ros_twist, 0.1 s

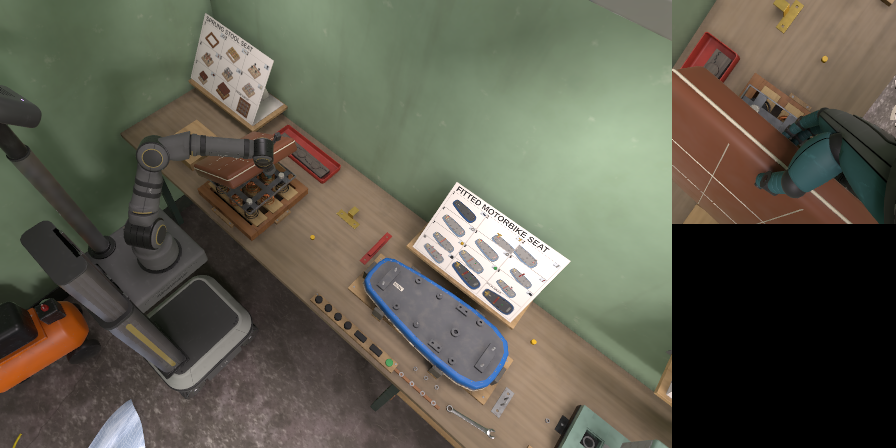R 513 -49 287, 25 80 -55, 1 -57 -82, 47, tips 16 13 105, 17 73 105, 2 72 106. Base. Camera -79 -826 1515, 41 29 -86, 67 -74 7

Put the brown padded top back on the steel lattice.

twist: {linear: {x: 0.005, y: -0.072, z: -0.111}, angular: {x: 0.47, y: 0.00, z: -0.02}}
gripper: {position: 0.032}
thumb: {thumb_x: 0.000, thumb_y: 0.000, thumb_z: 0.000}
index: {index_x: 0.000, index_y: 0.000, index_z: 0.000}
middle: {middle_x: 0.000, middle_y: 0.000, middle_z: 0.000}
cmd_vel: {linear: {x: 0.000, y: 0.000}, angular: {z: 0.00}}
